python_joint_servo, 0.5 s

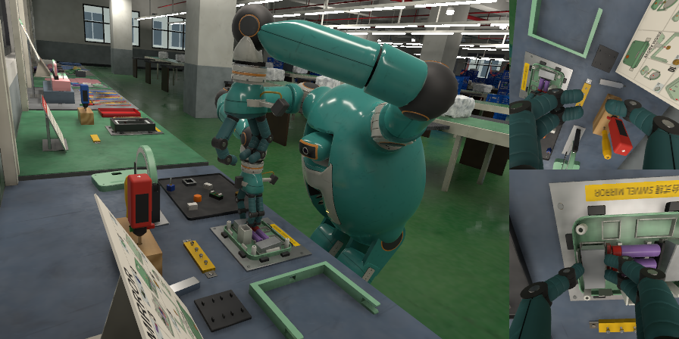R joints 107 19 -83 90 87 -81 -7, 394 108 42, 1 0 -100, -19 98 0, 24, tips 0 -21 145, 12 20 146, -12 20 146. L joints 117 83 -77 87 -73 102 62, 511 351 290, 2 0 -100, 86 50 1, 25, tips 0 22 129, 12 -21 131, -12 -20 131. Torso joints 435. Base. Camera 708 931 483, -35 -88 -31, -94 33 9
right.servo_j([1.868, 0.324, -1.455, 1.574, 1.523, -1.406, -0.116])
right.gripper.move(0.024)
right.move_thumb(0.000, -0.021, 0.145)
right.move_index(0.012, 0.020, 0.146)
right.move_middle(-0.012, 0.020, 0.146)
left.servo_j([2.037, 1.450, -1.348, 1.525, -1.275, 1.772, 1.085])
left.gripper.move(0.025)
left.move_thumb(0.000, 0.022, 0.129)
left.move_index(0.012, -0.021, 0.131)
left.move_middle(-0.012, -0.020, 0.131)
torso.move(0.435)
base.move(0.000, 0.000, 0.000)

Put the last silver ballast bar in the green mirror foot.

right.servo_j([1.868, 0.323, -1.456, 1.573, 1.523, -1.407, -0.115])
right.gripper.move(0.029)
right.move_thumb(0.000, -0.025, 0.145)
right.move_index(0.012, 0.023, 0.146)
right.move_middle(-0.012, 0.023, 0.146)
left.gripper.move(0.014)
left.move_thumb(0.000, 0.016, 0.129)
left.move_index(0.012, -0.015, 0.131)
left.move_middle(-0.012, -0.015, 0.131)
